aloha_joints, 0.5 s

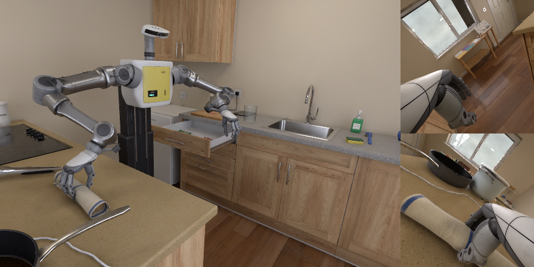R joints 13 84 -45 109 36 -87 130, 458 -663 939, 0 -11 -99, 1 -99 11, 41, tips 13 16 134, 25 73 136, 6 73 136, -11 73 131. L joints 40 60 -66 133 15 -72 77, 561 182 1002, 14 -2 -99, -97 18 -14, 38, tips 14 -24 134, 25 -78 135, 6 -78 135, -11 -79 131. Torso joints 830. Base. Camera 1276 -986 1400, -60 75 -28, 77 64 4
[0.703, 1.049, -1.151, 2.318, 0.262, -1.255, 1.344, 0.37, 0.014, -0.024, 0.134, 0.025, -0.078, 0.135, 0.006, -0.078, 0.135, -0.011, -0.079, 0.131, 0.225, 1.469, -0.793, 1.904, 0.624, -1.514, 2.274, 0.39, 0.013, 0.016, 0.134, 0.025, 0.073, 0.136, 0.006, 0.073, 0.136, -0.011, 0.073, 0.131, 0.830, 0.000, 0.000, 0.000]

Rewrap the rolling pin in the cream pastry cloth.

[0.702, 1.051, -1.151, 2.320, 0.261, -1.255, 1.344, 0.37, 0.014, -0.024, 0.134, 0.025, -0.079, 0.135, 0.006, -0.078, 0.135, -0.011, -0.079, 0.131, 0.224, 1.481, -0.790, 1.932, 0.608, -1.542, 2.285, 0.25, 0.017, 0.052, 0.125, 0.023, 0.051, 0.129, 0.006, 0.062, 0.132, -0.011, 0.070, 0.130, 0.830, 0.000, 0.000, 0.000]
